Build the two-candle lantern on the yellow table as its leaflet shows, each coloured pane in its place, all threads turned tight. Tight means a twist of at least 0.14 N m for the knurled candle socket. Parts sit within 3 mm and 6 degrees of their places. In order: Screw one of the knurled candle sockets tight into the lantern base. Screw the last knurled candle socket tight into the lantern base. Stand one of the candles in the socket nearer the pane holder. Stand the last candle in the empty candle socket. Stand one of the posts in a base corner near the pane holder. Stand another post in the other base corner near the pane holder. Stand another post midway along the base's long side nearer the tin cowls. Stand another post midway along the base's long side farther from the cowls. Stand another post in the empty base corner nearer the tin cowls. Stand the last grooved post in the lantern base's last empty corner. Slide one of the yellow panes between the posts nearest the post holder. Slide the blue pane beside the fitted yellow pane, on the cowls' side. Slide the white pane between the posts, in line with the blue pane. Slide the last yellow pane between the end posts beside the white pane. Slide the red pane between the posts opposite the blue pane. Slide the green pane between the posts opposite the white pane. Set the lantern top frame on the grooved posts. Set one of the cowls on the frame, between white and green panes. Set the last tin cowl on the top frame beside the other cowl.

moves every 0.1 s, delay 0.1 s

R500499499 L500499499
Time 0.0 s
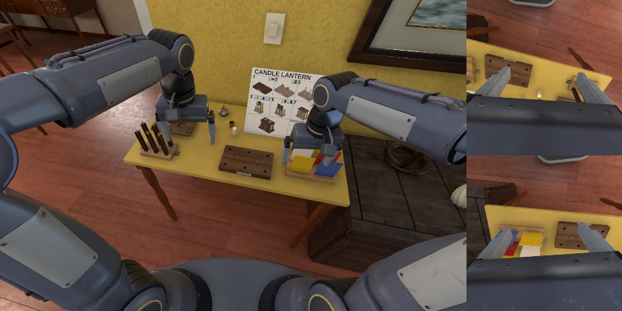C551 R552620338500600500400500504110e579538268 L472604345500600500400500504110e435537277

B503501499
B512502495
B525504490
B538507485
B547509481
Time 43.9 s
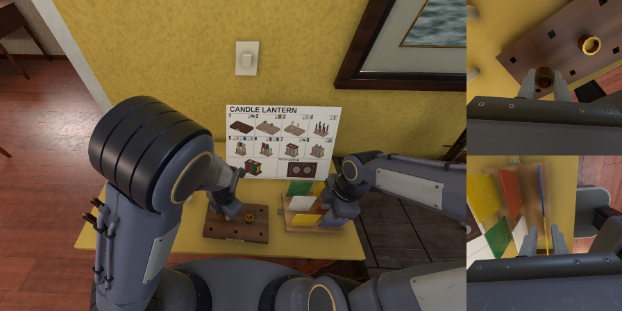C551 R571649312500600500496500400023e582538255 L494669319500600500573500432027e482542282

hold
L499500499
L499505499
L499510499
L499513499
L499513499
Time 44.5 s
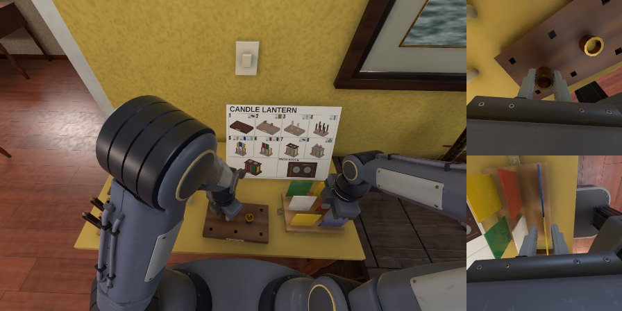C551 R571649312500600500496500400023e582538255 L494671319500600500573500432027e483543284

L499511499
L499508499
L499504499
L500502499500500499500
hold
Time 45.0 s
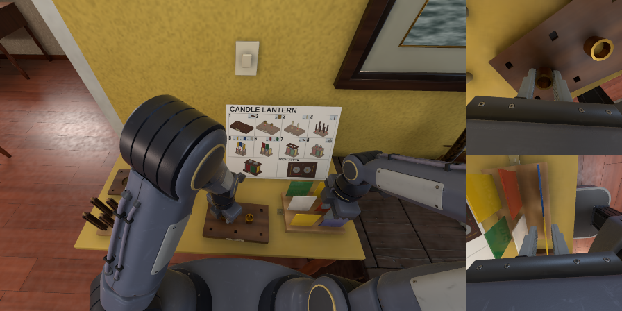C551 R571649312500600500496500400023e582538255 L493676319500600500573501432027e485546288

hold
L500502499500525500500
L500502499500550500500
L500502499500562499500
L500502499500563499500
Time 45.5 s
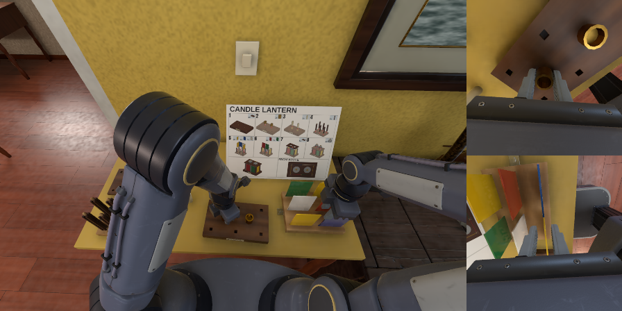C551 R571649312500600500496500400023e582538255 L493676319499600500547501412027e482546290

L500502499500563500500
L500502499500562500500
L500502500499562500500e477504518
L500502500499562500500
L500502500500562499500
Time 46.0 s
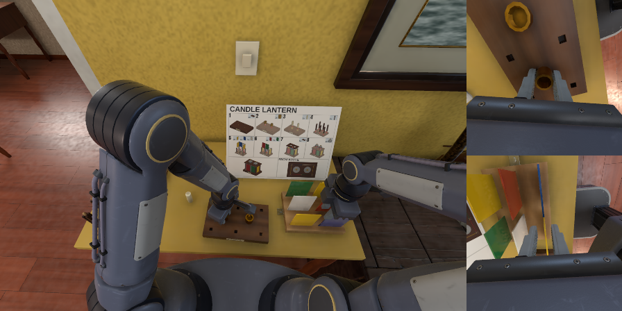C551 R571649312500600500496500400023e582538255 L493676319500600500441500419027e471546297

L500502500500564499500
L500502500500563499500
L500502500500564499500
L500502500500563500500
L500501500500562500500
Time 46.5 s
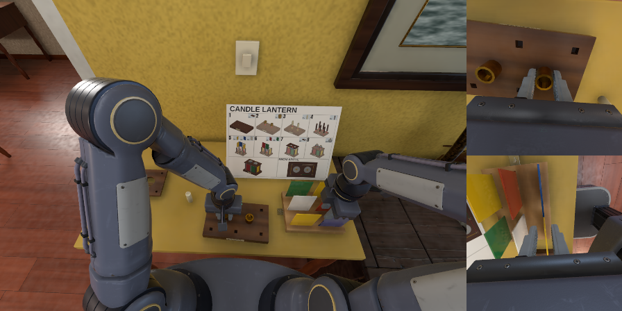C551 R571649312500600500496500400023e582538255 L493676319500600500402500518027e460548304

L500501500500564499500
L501501500500564499500
L501501500500563499500
L501501499500563499500
L501501499500564499500e481514515
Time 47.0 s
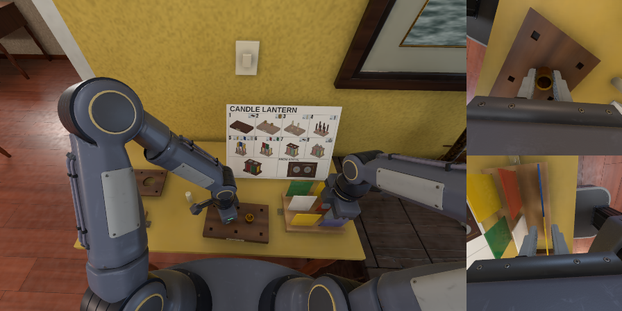C551 R571649312500600500496500400023e582538255 L494676319500600500472500596027e451553310

L501501499500563499500
L501501499500563499500
L500501499500562499500
L500501499500563499500
L500501499500564500500
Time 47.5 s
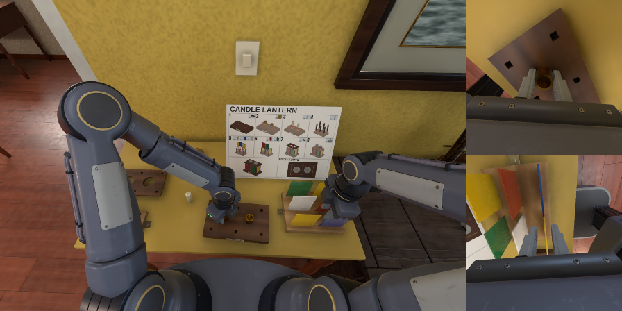C551 R571649312500600500496500400023e582538255 L494676319500600500574500567027e442559316

L500501499500563500500
L500501499500563499500
L500501499500564499500
L500501499500559500510e488516509
L500501499500538500508
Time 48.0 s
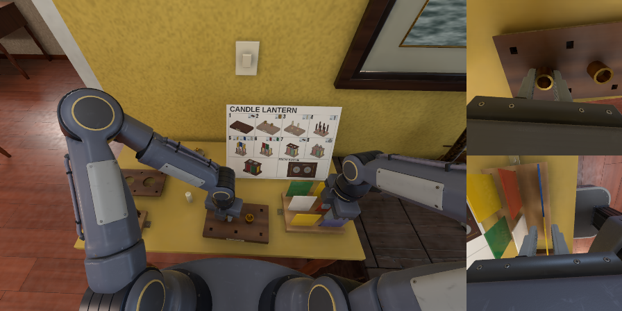C551 R571649312500600500496500400023e582538255 L494676319500600500592500461027e436565320

hold
hold
hold
hold
L499499499500496500500
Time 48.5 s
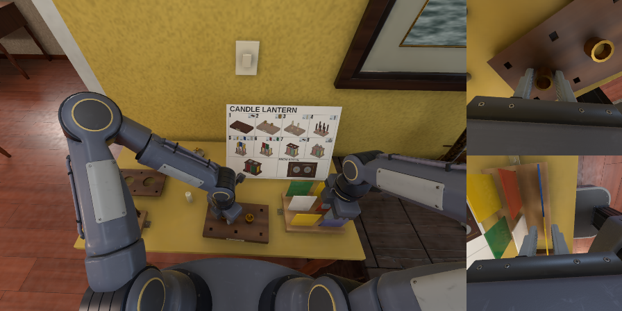C551 R571649312500600500496500400023e582538255 L494677319500600500574500433035e434568322

L499499499500476500500
L500500499500453500500
L500500500500440500500
L500499500500437500500
L499499499500437500500
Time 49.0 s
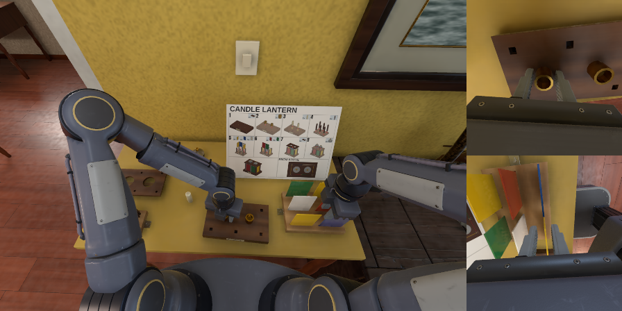C551 R571649312500600500496500400023e582538255 L494677319500600500598500482035e437564320

L500499499501438500500
L500499499500437500500e512489493
L500499499500438500500
L499500499500437500500
L500500499500439500500
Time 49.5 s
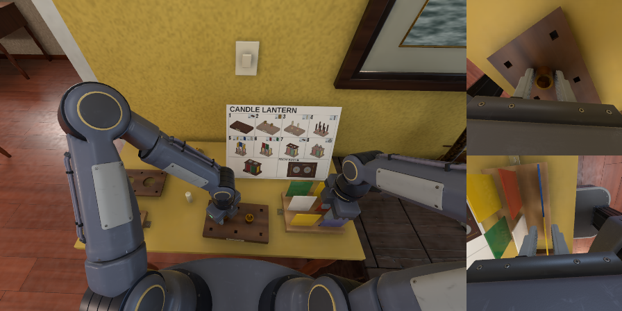C551 R571649312500600500496500400023e582538255 L494677319500600500558500582035e443558315

L500499499500438500500
L499499500500437500500
L499499499500437500500
L499499499500439500500
L500499499500437500500
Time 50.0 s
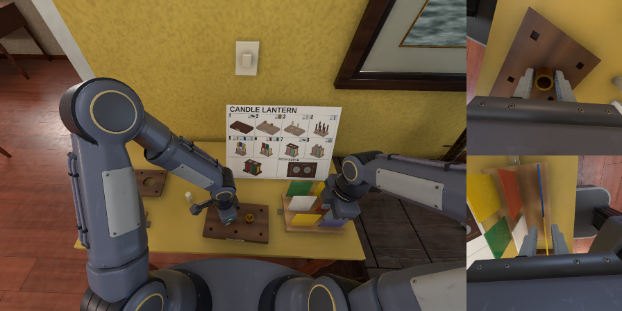C551 R571649312500600500496500400023e582538255 L494677319500600500453500588035e452552310

L500500499500439500500
L500500499500437500500e517494489
L499499499500437500500
L499499499500439500500
L499499499500439500500
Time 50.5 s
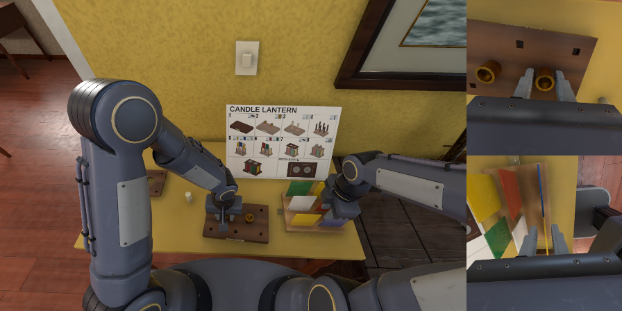C551 R571649312500600500496500400023e582538255 L494676319500600500400500494035e462548303

L500500499500438500500
L500499500500438500500
L499499500500438500500
L499500499500438500500
L499500499500439500500
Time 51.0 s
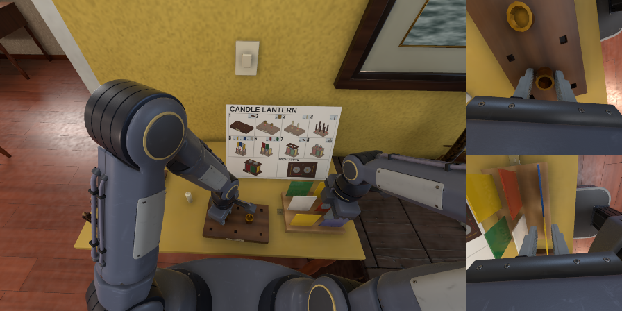C551 R571649312500600500496500400023e582538255 L494676319500600500462500408035e473546296

L500499499501437500500
L499499499501438500500e518501487
L499500499500443500486
L499500499500463500500
L500499499500486500500
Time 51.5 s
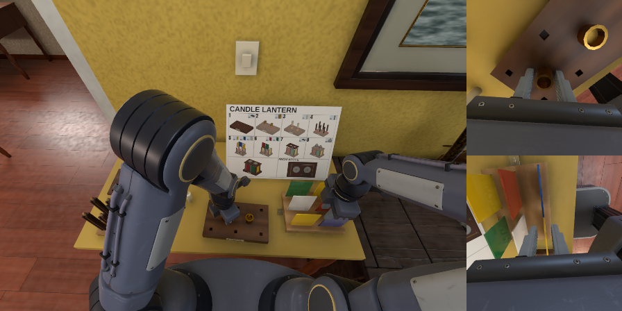C551 R571649312500600500496500400023e582538255 L493676319500600500564500424035e483546290

L499499499
hold
hold
L499499499500500500492
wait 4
L498499499
hold
hold
L498499499500525500500
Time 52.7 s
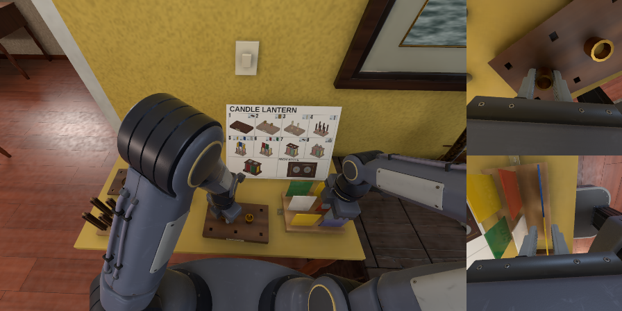C551 R571649312500600500496500400023e582538255 L493676319500600500574500432027e484546289

L498499499500550500500
L498499499500562500500
L498499499500563500500
L498499499500562500500
L499499499500561500500
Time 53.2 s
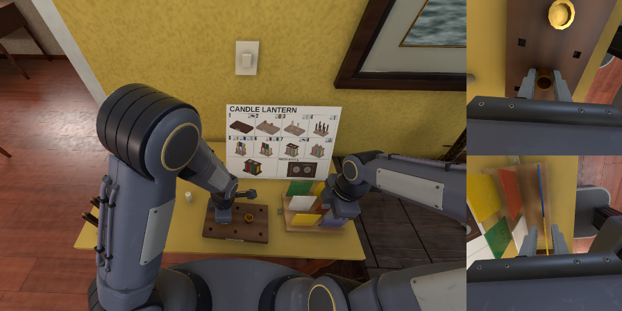C551 R571649312500600500496500400023e582538255 L493676319500600500493500400027e477545293

L499499499500562500500
L499499499500563500500
L499499500500562500500
L500499500500561500500
L500499500500561500500
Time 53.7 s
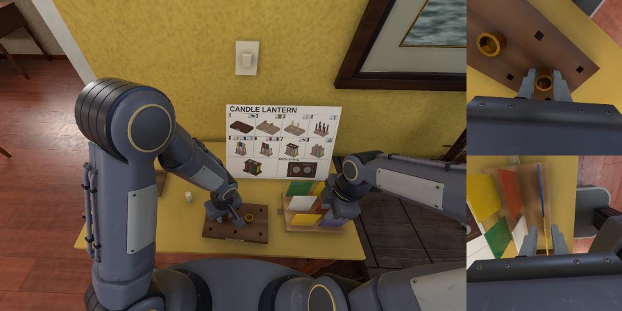C551 R571649312500600500496500400023e582538255 L493676319500600500407500464027e467546300

L500499499500561500500
L500499499500562500500e476508516
L500499499500562500500
L500499499500562500500
L500499499500562500500
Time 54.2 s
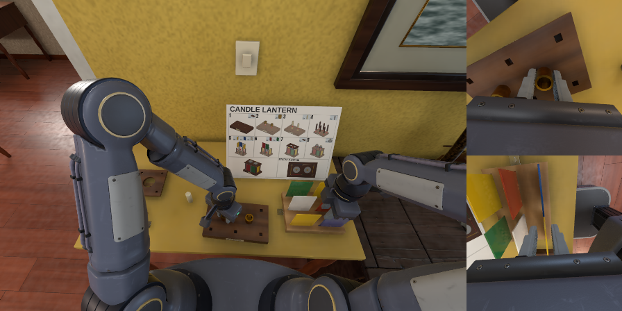C551 R571649312500600500496500400023e582538255 L493677319500600500427500568027e456550307

L500499499500562500500
L500499499500563500500
L500499499500563500500
L500499499500562500500
L500499499500561500500
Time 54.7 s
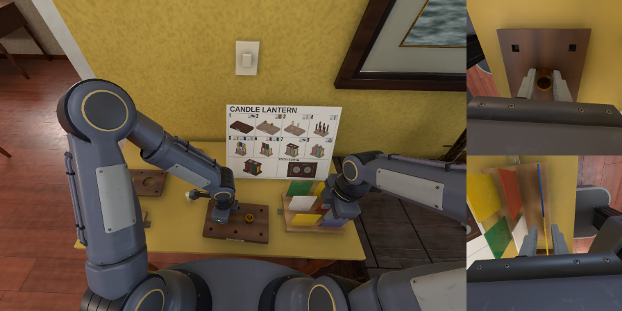C551 R571649312500600500496500400023e582538255 L493677319500600500530500596027e447555313

L500499499500562500500
L500499498500563500500
L499499498500561500500
L499499499500562500500
L499499499500563500500
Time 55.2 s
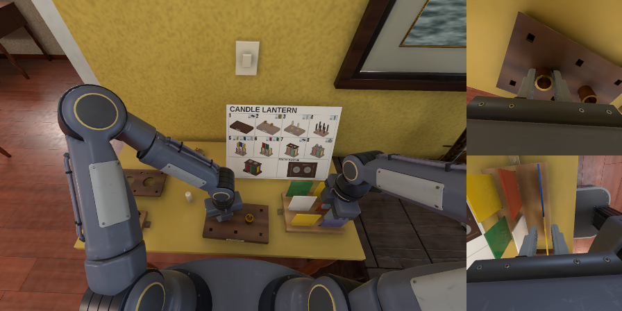C551 R571649312500600500496500400023e582538255 L493677319500600500599500516027e439561318

L499499499500563500500e486516509
L499499499500558500510
L500499499500538500508
hold
L500499499500502500500
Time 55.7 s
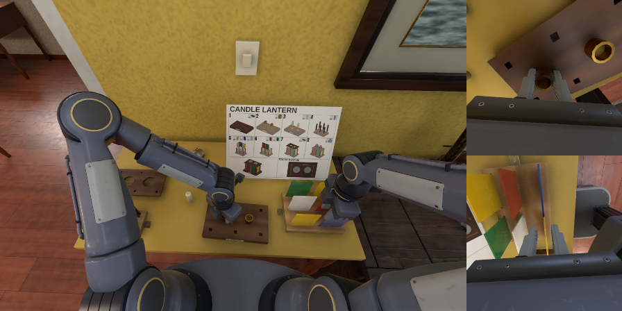C551 R571649312500600500496500400023e582538255 L493677319500600500574500433027e434568321

hold
hold
L499500499500496500500
L499500499500475500500
L499500499500452500500
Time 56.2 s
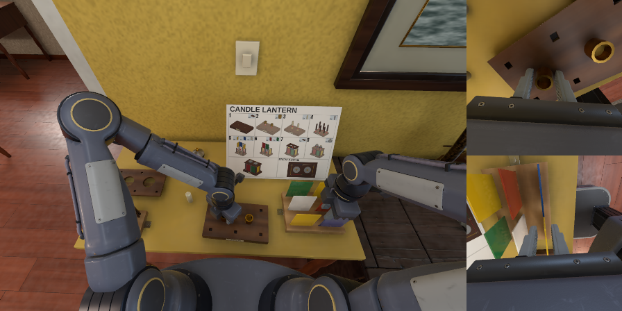C551 R571649312500600500496500400023e582538255 L493677319500600500578500437035e434568321

L500499499500441500500
L500499499500438500500
L500499500500438500500
L500500499500437500500e511490493
L500500499500437500500
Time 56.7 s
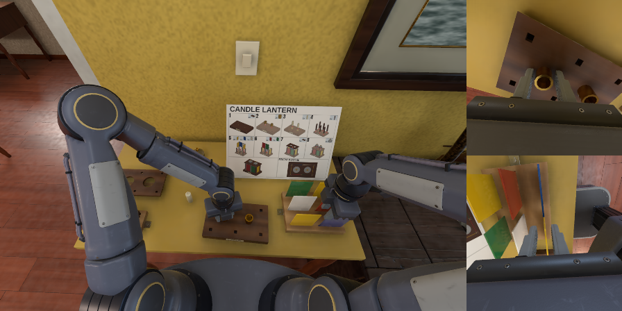C551 R571649312500600500496500400023e582538255 L493677319500600500593500538035e439561318

L499499499500438500500
L499499499500439500500
L500499499500438500500
L500499499500437500500
L500499499500437500500
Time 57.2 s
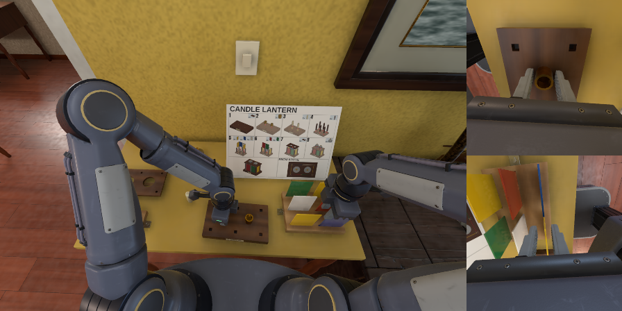C551 R571649312500600500496500400023e582538255 L493676319500600500506500600035e447555313

L499500499500439500500
L499500499500438500500
L499499499500439500500
L500499500500437500500
L500499500500437500500
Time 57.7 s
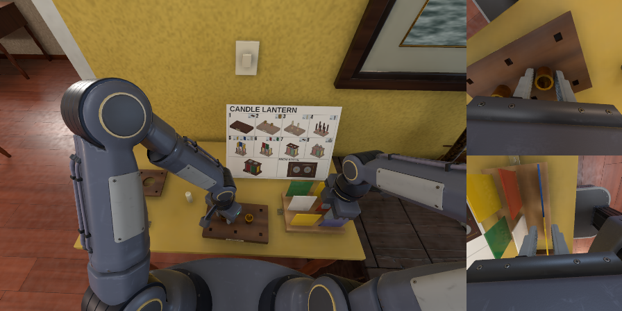C551 R571649312500600500496500400023e582538255 L493676319500600500413500549035e456550306

L500500499500439500500e517495490
L499500499500438500500
L499500499500438500500
L499499499500438500500
L500499499500437500500
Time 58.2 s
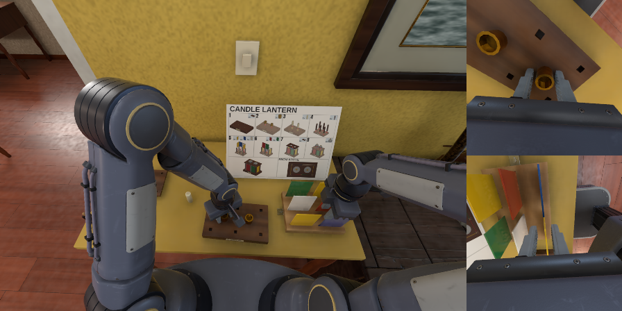C551 R571649312500600500496500400023e582538255 L493677319500600500418500443035e466547300

L500499499500439500500
L499500499500439500500
L499500499500438500500
L499500499500438500500
L500499499501438500500e519501488
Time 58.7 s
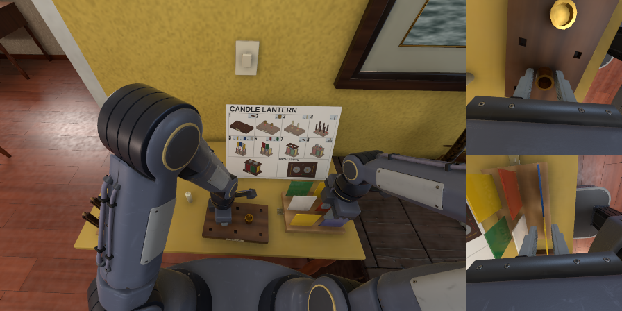C551 R571649312500600500496500400023e582538255 L493677319500600500516500401035e477546293

L499499499501443500486
L499499499500463500500e515502490
L499500499500486500500
hold
hold
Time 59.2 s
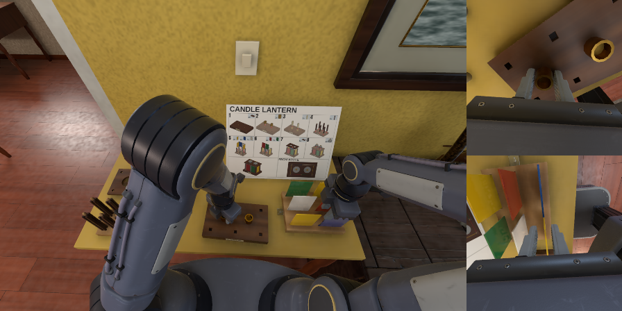C551 R571649312500600500496500400023e582538255 L493677319500600500574500433028e485546288

hold
hold
L499500499500500500492
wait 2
L499500499500525500500
L499500499500550500500
L499500499500561500500
L499500499500561500500
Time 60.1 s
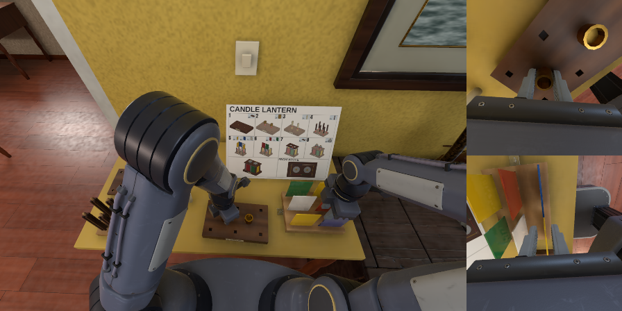C551 R571649312500600500496500400023e582538255 L493677319500600500546500411027e482546290

L499500500500561500500
L499500500500561500500e477501516
L499500500500561500500
L499500500500561500500
L499500500500563500500
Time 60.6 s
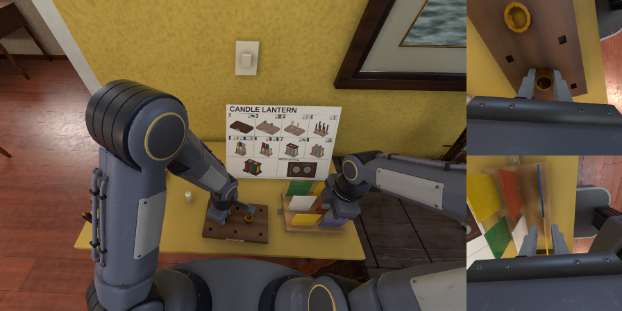C551 R571649312500600500496500400023e582538255 L493677319500600500450500413027e471546297

L499500500500562500500
L500500500500562500500
L500500500500561500500
L500500500500562500500
L500500500500563500500
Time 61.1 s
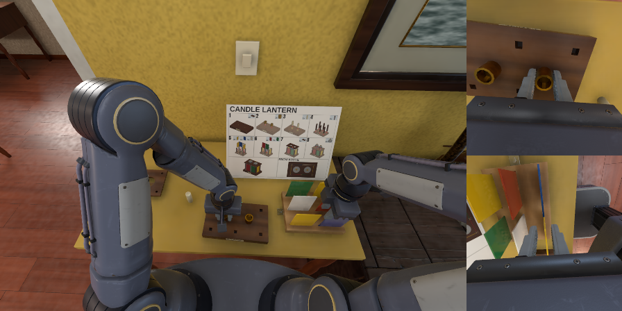C551 R571649312500600500496500400023e582538255 L493677319500600500402500518027e461548304

L500500500500563500500
L500500500500561500500
L501500499500561500500
L501500499500561500500
L501500499500563500500
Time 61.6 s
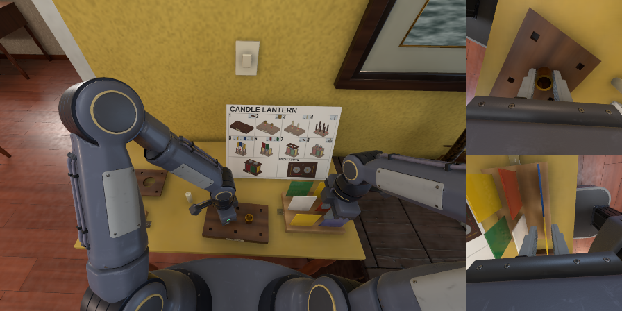C551 R571649312500600500496500400023e582538255 L493677319500600500473500596027e451553310

L500500499500561499500e481514513
L500500499500561499500
L500500499500563500500
L500500499500561500500
L500500498500562500500
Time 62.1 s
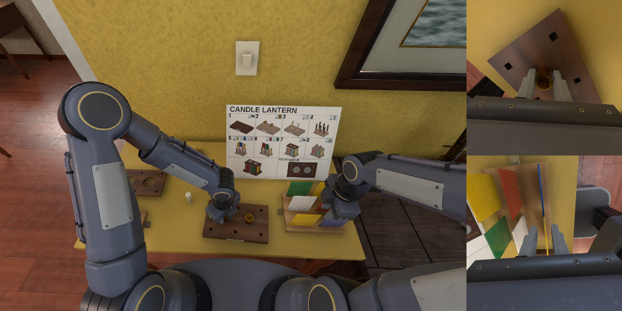C551 R571649312500600500496500400023e582538255 L493677319500600500576500565027e442559316

L500500498500563500500
L500500498500563500500
L499500498500561500500e486515509
L499500498500558500510
L499500499500538500508
